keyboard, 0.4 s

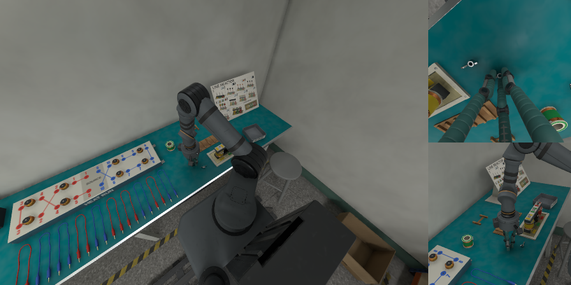R -131 814 460, -1 100 1, -68 0 -73, 16. Camera 830, 0 79 61, 100 0 0

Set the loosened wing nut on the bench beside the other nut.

> a1 f1 z21
